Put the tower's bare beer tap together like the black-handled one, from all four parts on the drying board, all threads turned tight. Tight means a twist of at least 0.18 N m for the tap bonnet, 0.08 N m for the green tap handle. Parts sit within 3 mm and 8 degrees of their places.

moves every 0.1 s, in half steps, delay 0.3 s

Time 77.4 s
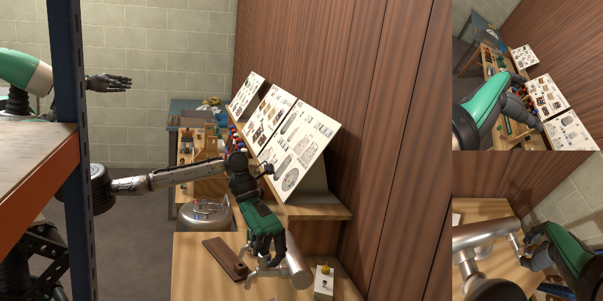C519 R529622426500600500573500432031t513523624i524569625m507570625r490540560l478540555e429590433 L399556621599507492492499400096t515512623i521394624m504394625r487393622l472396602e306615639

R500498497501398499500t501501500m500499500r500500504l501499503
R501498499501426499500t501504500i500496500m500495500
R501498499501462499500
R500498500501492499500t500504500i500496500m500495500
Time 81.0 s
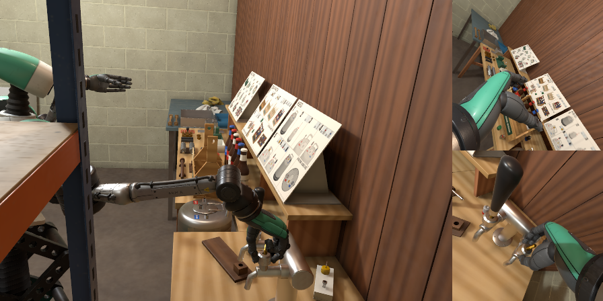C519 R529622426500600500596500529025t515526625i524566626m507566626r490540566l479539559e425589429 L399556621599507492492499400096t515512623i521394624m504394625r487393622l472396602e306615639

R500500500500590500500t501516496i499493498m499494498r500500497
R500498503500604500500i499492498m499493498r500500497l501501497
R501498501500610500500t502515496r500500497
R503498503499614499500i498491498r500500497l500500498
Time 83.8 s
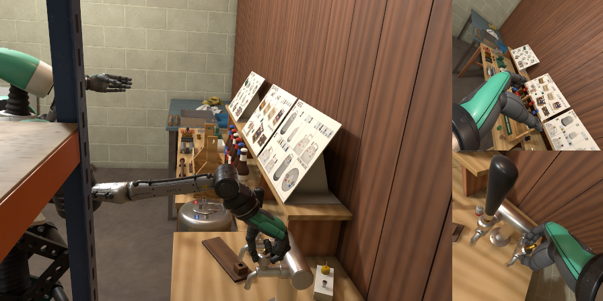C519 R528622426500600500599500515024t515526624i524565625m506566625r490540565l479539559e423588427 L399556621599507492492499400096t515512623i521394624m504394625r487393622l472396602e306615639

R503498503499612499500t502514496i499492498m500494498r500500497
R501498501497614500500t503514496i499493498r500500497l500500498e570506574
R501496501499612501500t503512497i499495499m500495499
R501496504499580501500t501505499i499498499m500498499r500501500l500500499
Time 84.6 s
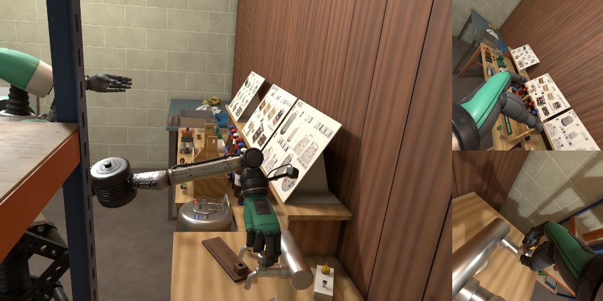C519 R529622426501600500520500402024t513527624i524565625m507566625r491540559l479539553e439590445 L399556621599507492492499400096t515512623i521394624m504394625r487393622l472396602e306615639

Rt500498500i500502500
Rt500499500m500501499
R500498500500498500500
R500498500500492500500
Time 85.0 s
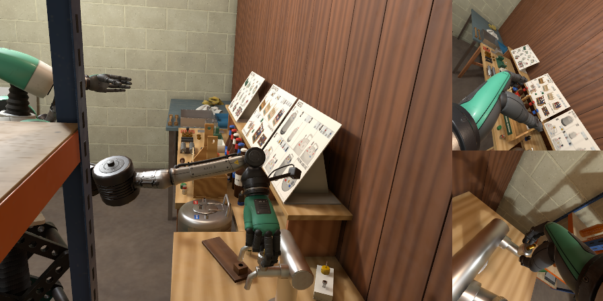C519 R529622426501600500518500402028t514524624i524568625m507569625r491539561l479539554e440590447 L399556621599507492492499400096t515512623i521394624m504394625r487393622l472396602e306615639

R500500500500458500500
R499502499501418501500
R497500497501394501500m500499500
R497498497503388500500i500501500r500500501l501500501
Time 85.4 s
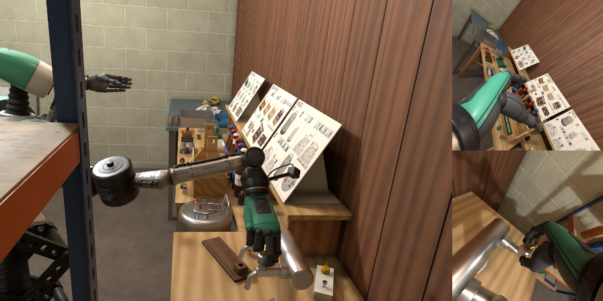C519 R529622427500600500523500403030t514524624i524569625m507570624r491539561l479539554e439590447 L399556621599507492492499400096t515512623i521394624m504394625r487393622l472396602e306615639

R497498500503386500500t501499500m500500501r500500502l500500503
R499498499501386499500m500501501l500500503
R500498497501390499500i499501500r500500502l500500503
R500498497503396497500i499500500r499501504l500500503
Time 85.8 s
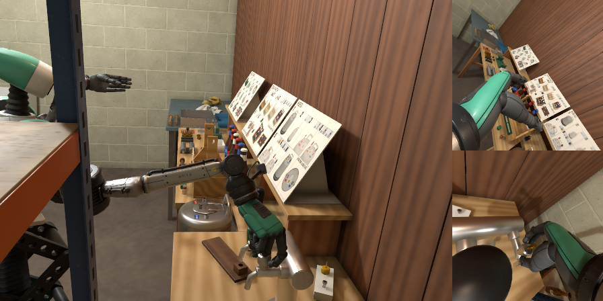C519 R528622426499600500583501445030t514524624i524569625m507569624r491539561l479539555e427589431 L399556621599507492492499400096t515512623i521394624m504394625r487393622l472396602e306615639

R501496499503420497500t501504500i500496500m500495500
R503496500503456497500
Ri500496500m500495500
R500500500500502500500t500501500i499500500m499500500
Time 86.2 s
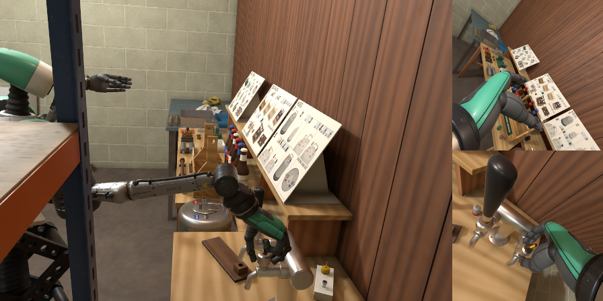C519 R528622426500600500598500518031t515523624i523570625m507570625r490540565l479539559e423588427 L399556621599507492492499400096t515512623i521394624m504394625r487393622l472396602e306615639

R499500499500532500500t500507499i499498500m500498499r500500498l500500499
R499500499500570500500t501513497i499495499m500495498r500500497l501500497
R499500501500596500500t502515496i499493498m500494497
R501500504500606500500t502513497r500500497l501501497
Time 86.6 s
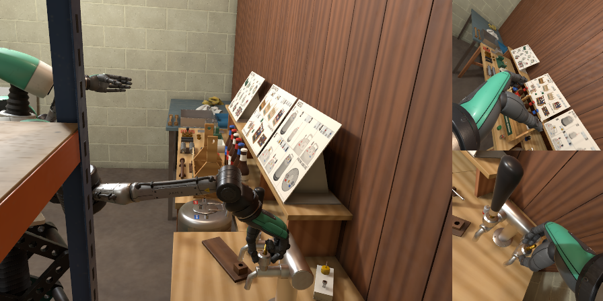C519 R529622426500600500597500526026t515525624i523566625m506566625r490540566l479539560e425589429 L399556621599507492492499400096t515512623i521394624m504394625r487393622l472396602e306615639

R501500504499610499500t503514497i499491498m499492498r500500497
R501498504499612499500l500500498
R501498504497614500500r500500497l500500498
R504498504499614501500e579512596
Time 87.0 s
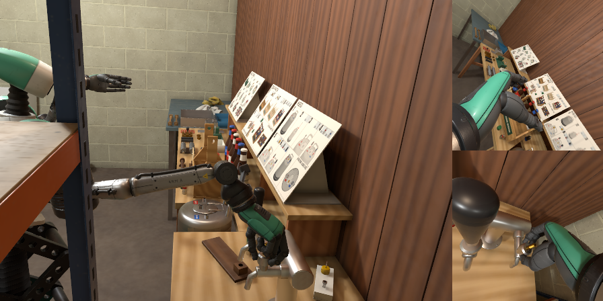C519 R528622426500600501591501459023t514527624i523566625m506565624r490540562l479540556e422588427 L399556621599507492492499400096t515512623i521394624m504394625r487393622l472396602e306615639

R503498506499594501500t502509498i500496499m500496499r500500499
R503496506499554501500t501501500i500501500m501500500r500500501l500500501
R500498506499520501500t501500500i500502500m500501500r500500502
R500498503500500500500t501499500i500502500m500501499
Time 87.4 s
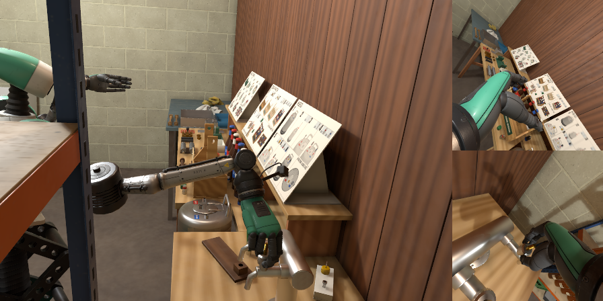C519 R529622426501600501533501406023t513527624i523565625m506565625r490540559l479540554e434591439 L399556621599507492492499400096t515512623i521394624m504394625r487393622l472396602e306614639

R500500503500474500500t501498500i500502500m500501499
R500502500501434501500t501497500i500502500m500501499
R499500499501402501500i500502500m500502500
R496498498501388501500
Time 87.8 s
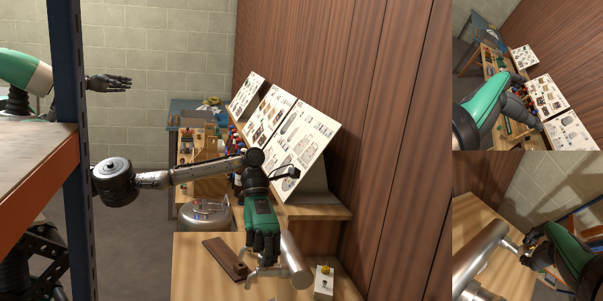C519 R529622426501600500521500402027t513525624i524568626m506568626r490540561l478540555e440590447 L399556621599507492492499400096t515512623i521394624m504394625r487393622l472396602e306615639

R496498498501386499500i500501500r500500501l501500501
R499498499501388499500r500500502l500500502
R500498497503390500500t501500500e477500478
R500498497503394500500r500500502l500500502
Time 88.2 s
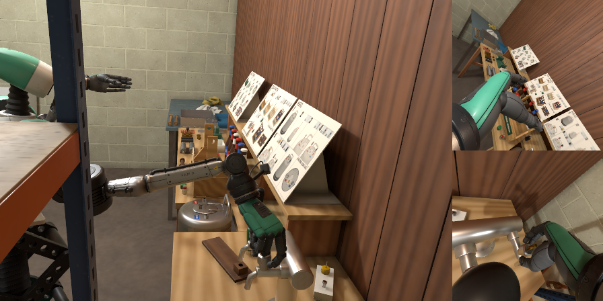C519 R529622427499600500579500439032t514523624i524570626m506570625r490540561l478540555e428590432 L399556621599507492492499400096t515512623i521394624m504394625r487393622l472396602e306615639

R503498497503406497500t501504500i500495500m500496500r500500503l501499503
R501498499501440499500t501505500i500494500m500495500
R500498500501476499500t500505500m500495500
R500498500501498499500t500503499i500499499m500499499
